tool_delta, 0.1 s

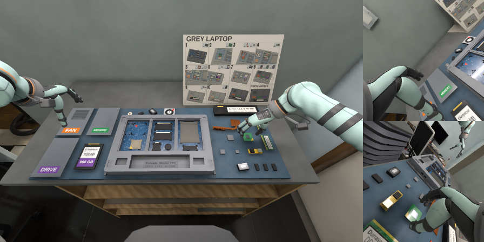R 262 483 340, 0 100 0, -100 0 -1, 48, tips 13 9 105, 20 69 105, 5 70 105. L -333 340 321, 0 100 0, 0 0 -100, 81, tips 13 10 103, 18 -89 104, 3 -90 105. Base. Head 0 43. Camera 526, 0 77 64, 100 0 0

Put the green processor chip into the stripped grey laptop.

R500500503500500500493t500506500i500496500m500496500 L500500500 B500500500
